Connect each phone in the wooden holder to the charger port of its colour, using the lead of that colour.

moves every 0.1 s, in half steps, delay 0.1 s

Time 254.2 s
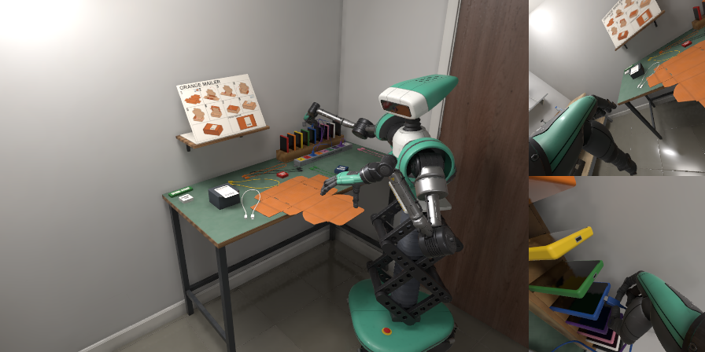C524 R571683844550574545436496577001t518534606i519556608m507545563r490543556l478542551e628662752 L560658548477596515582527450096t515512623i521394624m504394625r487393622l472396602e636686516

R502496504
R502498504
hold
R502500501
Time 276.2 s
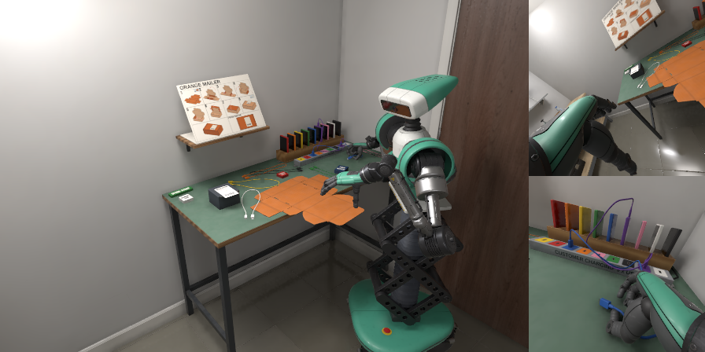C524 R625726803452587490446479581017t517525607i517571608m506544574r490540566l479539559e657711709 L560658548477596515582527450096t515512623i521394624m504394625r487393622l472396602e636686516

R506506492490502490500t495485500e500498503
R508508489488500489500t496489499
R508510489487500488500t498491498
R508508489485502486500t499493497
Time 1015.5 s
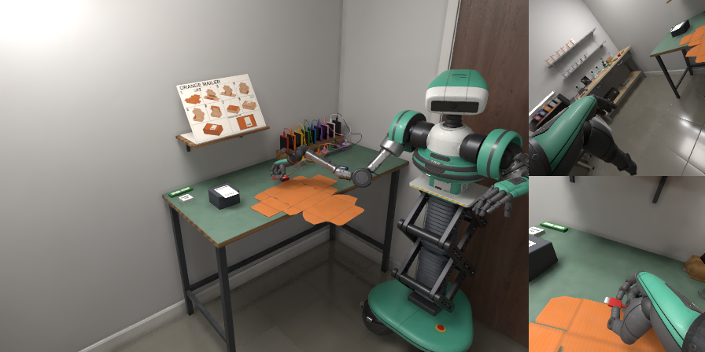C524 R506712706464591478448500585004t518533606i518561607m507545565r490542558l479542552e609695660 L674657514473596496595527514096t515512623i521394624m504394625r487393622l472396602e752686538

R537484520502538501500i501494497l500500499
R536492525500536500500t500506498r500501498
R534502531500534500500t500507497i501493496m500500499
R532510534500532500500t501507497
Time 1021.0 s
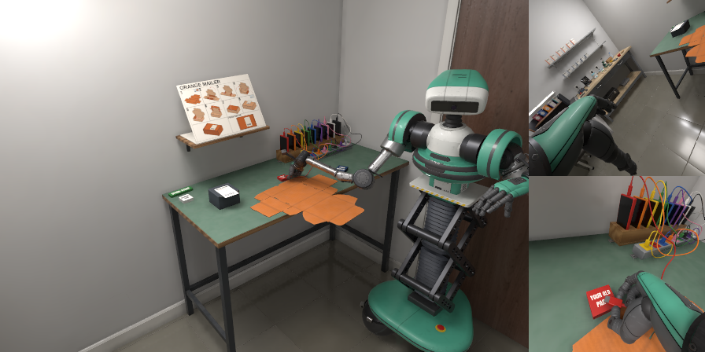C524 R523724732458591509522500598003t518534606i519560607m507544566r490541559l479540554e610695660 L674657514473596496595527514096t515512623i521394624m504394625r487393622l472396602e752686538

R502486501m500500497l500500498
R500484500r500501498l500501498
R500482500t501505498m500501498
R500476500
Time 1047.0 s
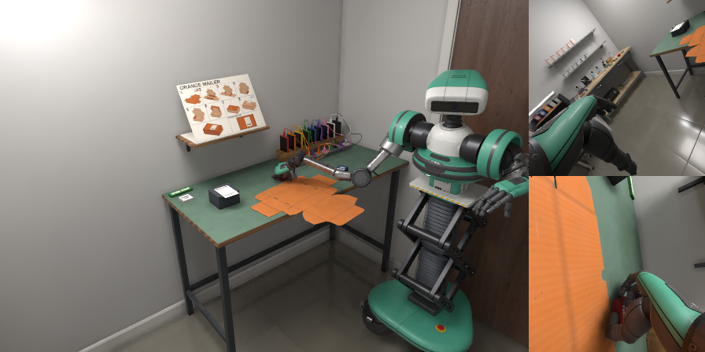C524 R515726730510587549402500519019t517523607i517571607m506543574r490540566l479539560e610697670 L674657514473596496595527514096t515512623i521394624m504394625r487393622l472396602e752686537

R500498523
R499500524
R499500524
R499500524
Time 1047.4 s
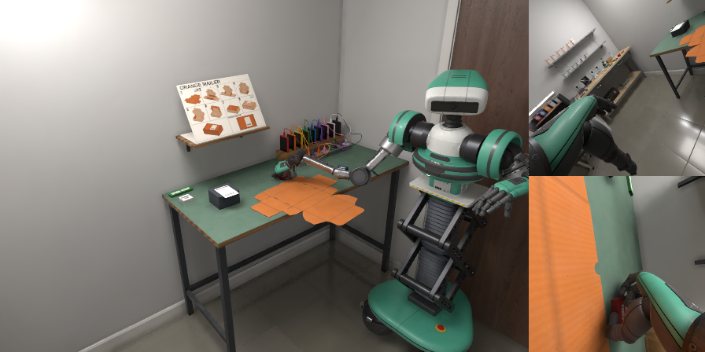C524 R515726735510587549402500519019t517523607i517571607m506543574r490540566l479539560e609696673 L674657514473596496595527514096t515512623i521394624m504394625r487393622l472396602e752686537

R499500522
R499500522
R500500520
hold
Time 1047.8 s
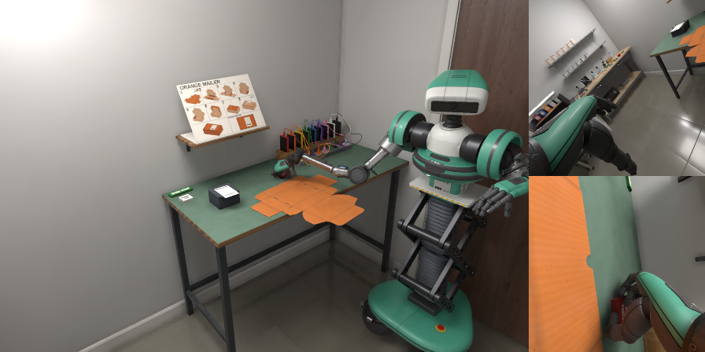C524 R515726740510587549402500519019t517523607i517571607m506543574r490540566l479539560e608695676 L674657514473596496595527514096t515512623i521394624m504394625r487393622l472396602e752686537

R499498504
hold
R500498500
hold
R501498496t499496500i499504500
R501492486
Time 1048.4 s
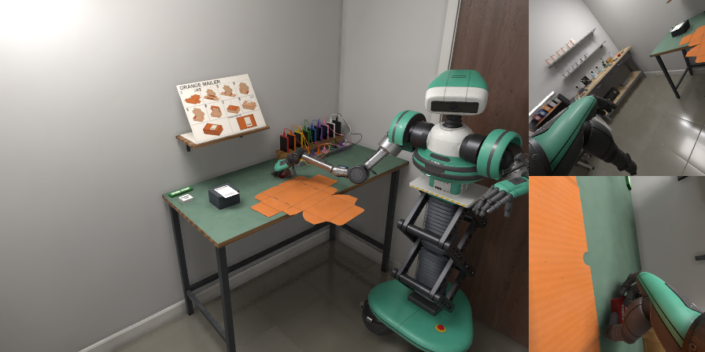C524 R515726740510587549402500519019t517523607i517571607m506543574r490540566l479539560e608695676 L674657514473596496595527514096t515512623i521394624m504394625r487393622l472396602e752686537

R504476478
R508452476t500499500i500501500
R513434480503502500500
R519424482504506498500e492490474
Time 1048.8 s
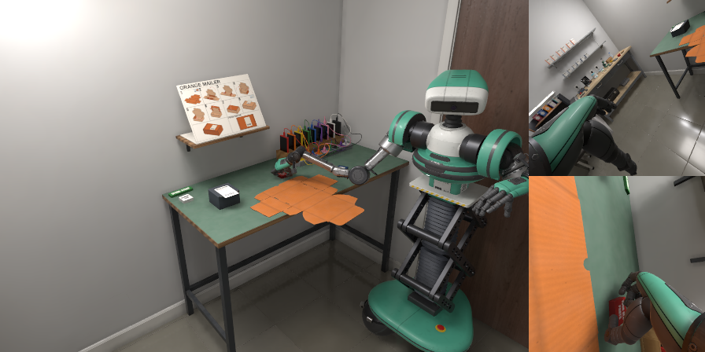C524 R516719736509587549402500519024t516519607i516574607m506543575r490540566l479539560e608695672 L674657514473596496595527514096t515512623i521394624m504394625r487393622l472396602e752686537

R529426484508514496500
R540430487513522492500
R547434490520528490500
R550434490521530488500
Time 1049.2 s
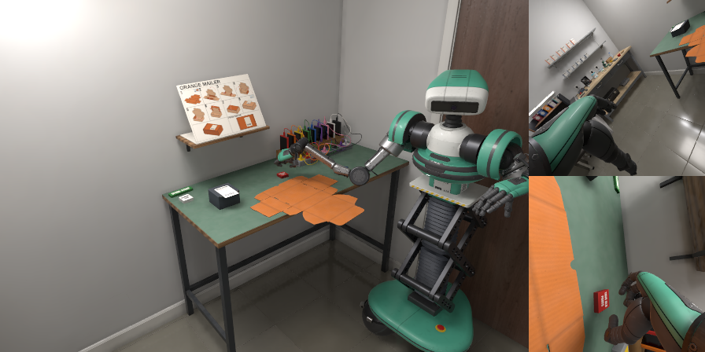C524 R523704733518582554405501530024t516519607i516574607m506543575r490540566l479539560e607694667 L674657514473596496595527514096t515512623i521394624m504394625r487393622l472396602e752686537

R551436488521530488500
R550436490520530490500
R547440490520530490500
R538450493517524490500
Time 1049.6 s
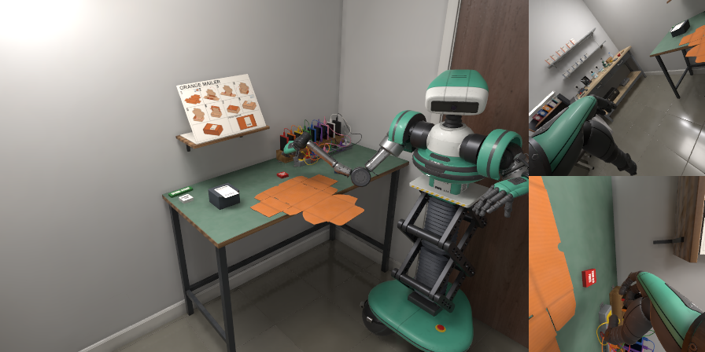C524 R534690731535572560413501550024t516519607i516574607m506543575r490540566l479539560e607694666 L674657514473596496595527514096t515512623i521394624m504394625r487393622l472396602e752686537

R526464495512518494500
R514482498
R504494501
R500500503501500498500
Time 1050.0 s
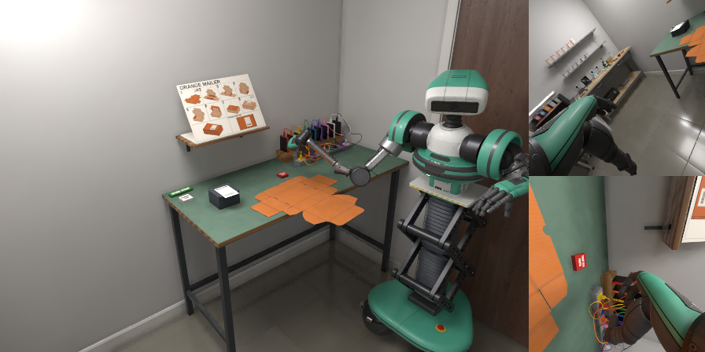C524 R539683730544567560419500559024t516519607i516574607m506543575r490540566l479539560e606693666 L674657514473596496595527514096t515512623i521394624m504394625r487393622l472396602e752686537

R499500502
R510500503498502503500
R538502513489504512500
R568504526479506522500e530528507
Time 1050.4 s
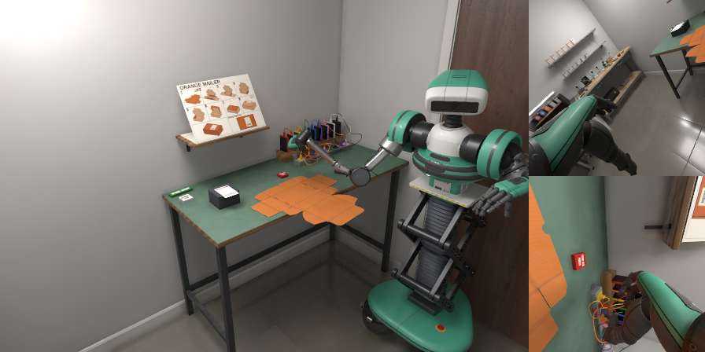C524 R541684731543568559420499559024t516519607i516574607m506543575r490540566l479539560e607694665 L674657514473596496595527514096t515512623i521394624m504394625r487393622l472396602e752686537

R594504535472508531500e538534509
R609504542465510536500e535526496
R615506544464512538500
R616506542464512538500
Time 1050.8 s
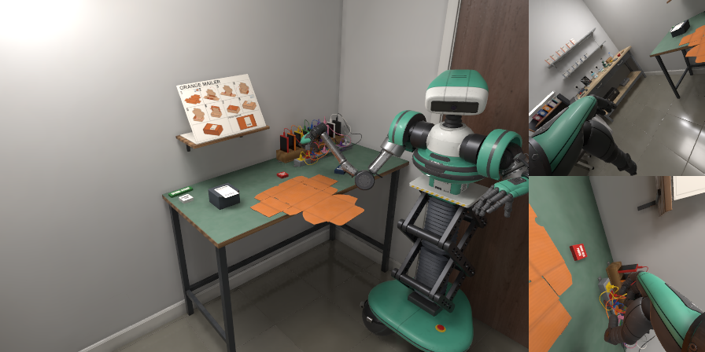C524 R560685738528587540424495565024t516519607i516574607m506543575r490540566l479539560e614700665 L674657514473596496595527514096t515512623i521394624m504394625r487393622l472396602e752686538

R615508544465512536500
R613512550465512536500e471478496
R608518556465512536500e454466515
R604524561464512535500
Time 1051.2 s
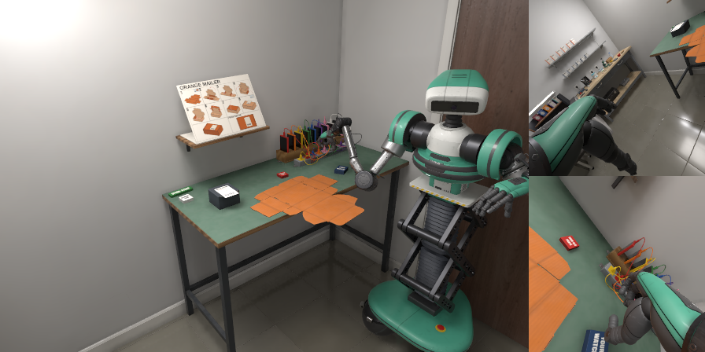C524 R583688746503599514432492572024t516519607i516574607m506543575r490540566l479539560e610696664 L674657514473596497595527514096t515512623i521394624m504394625r487393622l472396602e752686538

R602530567464512535500
R600534570465512536500
R599536572465512536500
R592532567468510533500e469428634
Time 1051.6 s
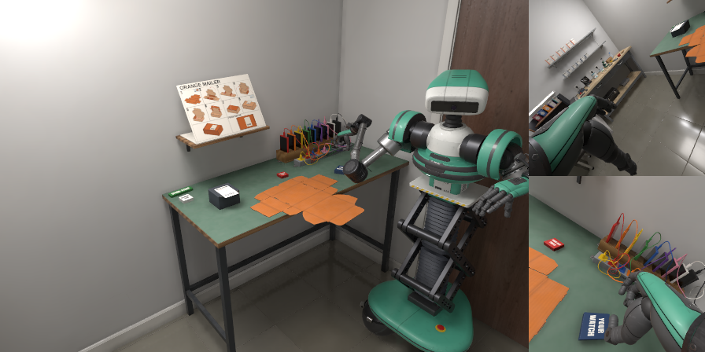C524 R604694760477597489440494580024t516519607i516574607m506543575r490540566l479539560e600687685 L674657514473596497595527514096t515512623i521394624m504394625r487393622l472396602e752686538

R580526557473510530500e460380633
R567524548476508525500e475360629
R557522538481506518500e505390609
R546514529486504512500e523434580
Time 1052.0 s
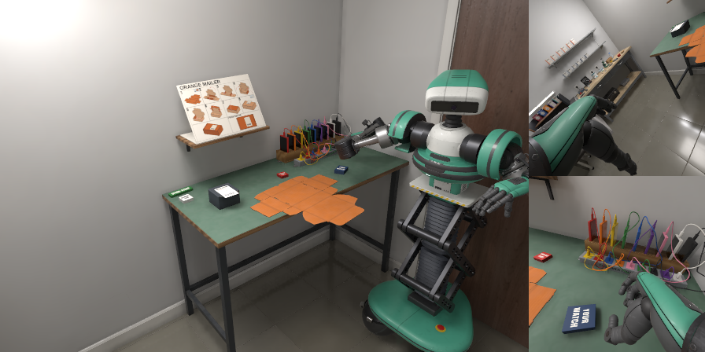C524 R619700770455585473445498584024t516519607i516574607m506543575r490540566l479539560e596662712 L674657514473596497595527514096t515512623i521394624m504394625r487393622l472396602e752686538

R528508519492504507500e521464548
Re510490517
hold
R498498499500500500500
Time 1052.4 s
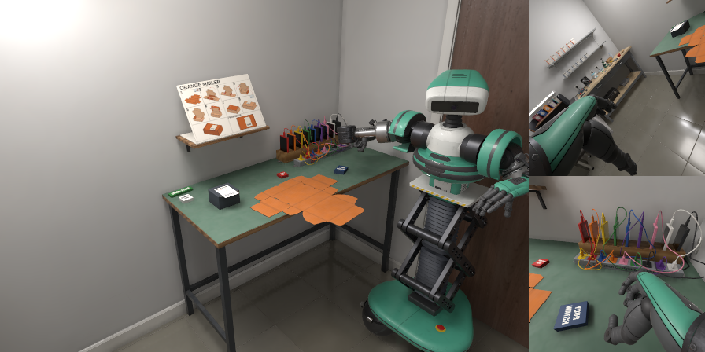C524 R624702774450581469447500585024t516519607i516574607m506543575r490540566l479539560e599658718 L675657514473596496595527514096t515512623i521394624m504394625r487393622l472396602e752686538

R500498500500500500500
hold
R502500501
hold
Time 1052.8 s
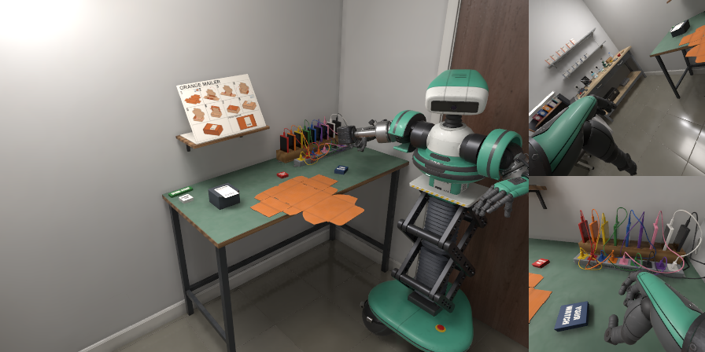C524 R623701774450581469447500585024t516519607i516574607m506543575r490540566l479539560e599658718 L674657514473596496595527514096t515512623i521394624m504394625r487393622l472396602e752686538

hold
hold
hold
hold
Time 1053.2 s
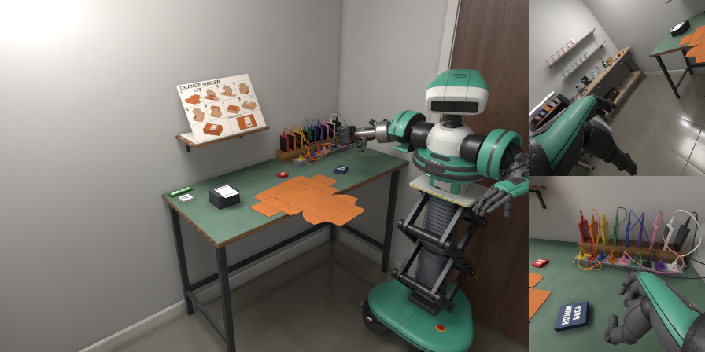C524 R624701774451581469447500585024t516519607i516574607m506543575r490540566l479539560e599658718 L674657514473596496595527514096t515512623i521394624m504394625r487393622l472396602e752686538

hold
hold
hold
hold
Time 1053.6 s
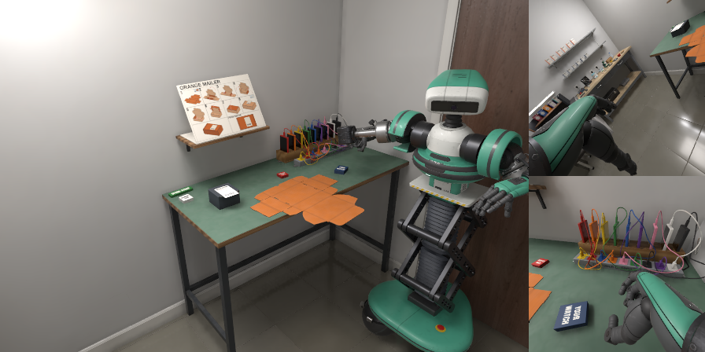C524 R624701774451581469447500585024t516519607i516574607m506543575r490540566l479539560e599658718 L674657514473596496595527514096t515512623i521394624m504394625r487393622l472396602e752686538

done
